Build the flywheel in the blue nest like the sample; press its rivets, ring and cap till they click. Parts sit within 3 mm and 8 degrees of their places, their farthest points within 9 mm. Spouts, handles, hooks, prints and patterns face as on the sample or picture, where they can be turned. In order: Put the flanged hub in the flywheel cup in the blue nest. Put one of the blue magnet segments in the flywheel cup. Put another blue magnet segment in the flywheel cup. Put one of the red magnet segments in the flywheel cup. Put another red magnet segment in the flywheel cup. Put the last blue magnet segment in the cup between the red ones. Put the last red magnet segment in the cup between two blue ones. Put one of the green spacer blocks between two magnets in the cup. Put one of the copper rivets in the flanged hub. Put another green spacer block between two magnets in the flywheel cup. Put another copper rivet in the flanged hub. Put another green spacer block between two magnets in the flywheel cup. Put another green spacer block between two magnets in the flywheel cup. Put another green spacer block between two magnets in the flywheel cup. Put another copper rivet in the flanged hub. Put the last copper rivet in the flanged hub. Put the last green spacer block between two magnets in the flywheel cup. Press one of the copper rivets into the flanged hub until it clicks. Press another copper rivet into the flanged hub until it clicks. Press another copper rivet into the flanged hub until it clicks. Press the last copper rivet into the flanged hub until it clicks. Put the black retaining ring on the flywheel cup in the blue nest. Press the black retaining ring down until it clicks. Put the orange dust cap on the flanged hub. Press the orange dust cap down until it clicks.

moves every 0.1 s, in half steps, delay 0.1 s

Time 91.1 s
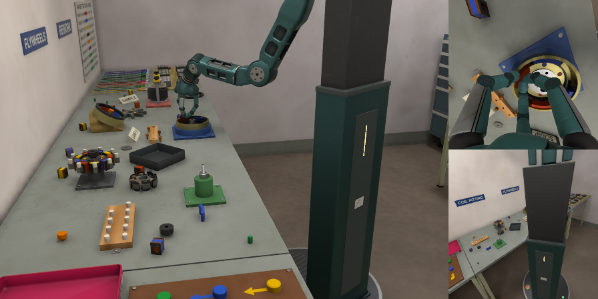C520 R458619681491599512562514423004t500484652i507504652m494503652e532568630

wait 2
Rt500504498i495497497m506497497
Rt500499500i499500500m501500500
Ri501500500m499500500
Rt500499500i501501500m499501500
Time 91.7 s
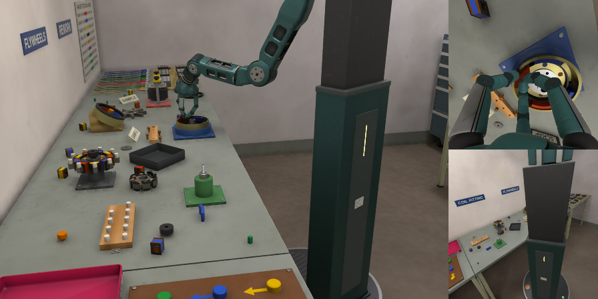C520 R458619680491599512562515423006t500482652i507504652m494504653e532568630

Rt500499499i502501499m498501499
Rt500498499i502501499m498501499
Rt500492500i510506500m488507500
Ri511506501m487507501
